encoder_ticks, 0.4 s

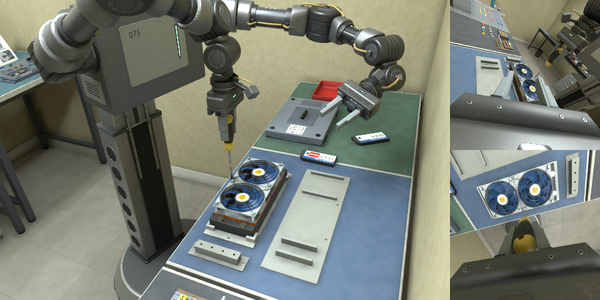R joints 123 -1 -116 114 -54 20 8, 413 -14 226, 1 -1 -100, 28 -96 1, 33. L joints 83 36 -91 58 -60 70 -139, 595 191 236, -24 -93 -27, -95 16 28, 46. Torso joints 757. Base. Camera 1023 -608 717, -61 58 -54, 72 69 -7
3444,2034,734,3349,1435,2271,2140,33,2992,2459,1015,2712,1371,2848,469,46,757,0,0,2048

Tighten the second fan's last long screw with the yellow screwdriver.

3460,2023,700,3350,1479,2271,1746,0,2992,2458,1014,2711,1371,2848,469,46,757,0,0,2048
